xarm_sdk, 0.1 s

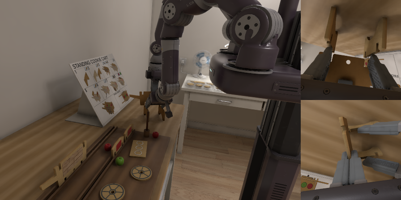R 396 -147 118, 0 0 -100, -49 87 0, 5. L 378 -112 70, 38 -67 -64, 87 49 0, 71. Base. Camera 187 820 432, 21 -92 -33, -97 -25 7
right.set_servo_cartesian([395.7, -146.6, 118.2, 179.9, 0.3, -150.7])
right.set_gripper_position(46)
left.set_servo_cartesian([378.2, -111.7, 69.9, 179.6, 50.5, 118.9])
left.set_gripper_position(641)
base.move(0.0, 0.0, 0.0)

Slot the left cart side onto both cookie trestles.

right.set_servo_cartesian([396.0, -146.4, 118.2, 179.9, 0.3, -150.7])
right.set_gripper_position(43)
left.set_servo_cartesian([377.5, -110.6, 65.6, 179.7, 50.1, 119.0])
base.move(0.0, 0.1, 0.0)
